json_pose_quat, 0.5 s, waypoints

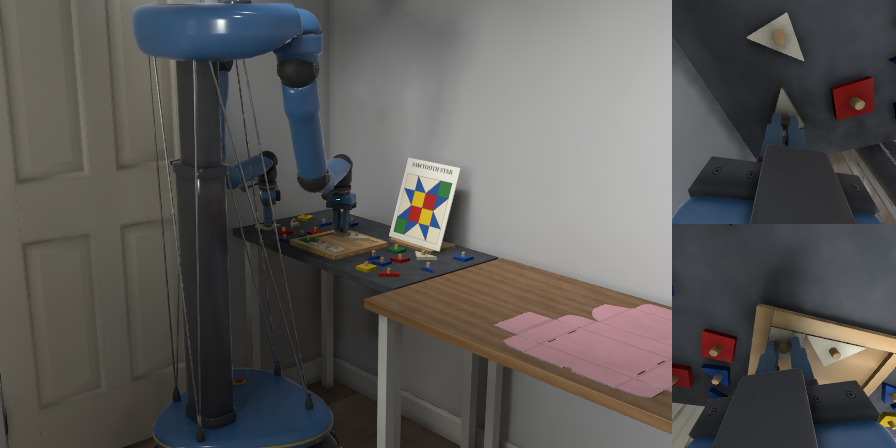R 460 43 37, 0 0 -100, 41 -91 0, 21. L 341 314 25, 0 0 -100, -50 -87 0, 11. Base. Camera -1365 -2098 810, 62 74 -26, 77 -64 0
{"right": {"position": [0.460, 0.043, 0.037], "rotation": [0.000, 0.978, 0.210, 0.002], "gripper": 0.021}, "left": {"position": [0.341, 0.314, 0.025], "rotation": [0.001, -0.966, 0.259, 0.000], "gripper": 0.011}, "base": [0.000, 0.000, 0.000]}

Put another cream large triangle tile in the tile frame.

{"right": {"position": [0.455, 0.025, 0.063], "rotation": [0.001, 0.977, 0.215, 0.002], "gripper": 0.026}, "left": {"position": [0.344, 0.294, 0.061], "rotation": [0.000, -0.965, 0.263, -0.001], "gripper": 0.000}}
